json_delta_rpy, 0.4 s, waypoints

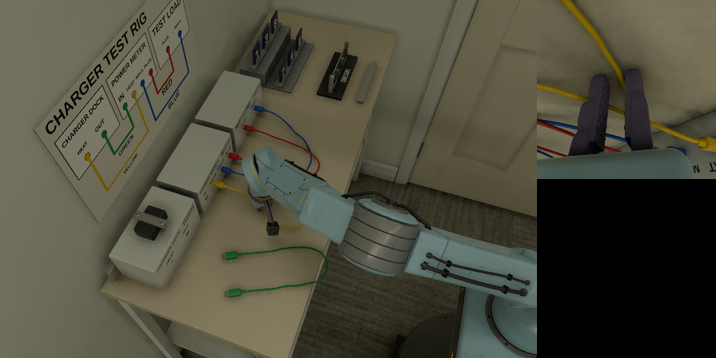R 679 -60 14, 13 -11 -99, 67 74 0, 15. Camera 427 465 967, 23 -52 -82, -93 -36 -3

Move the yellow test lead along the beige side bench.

{"arm": {"position": {"x": -0.5, "y": 0.3, "z": 0.5}, "grip": 0.01}}
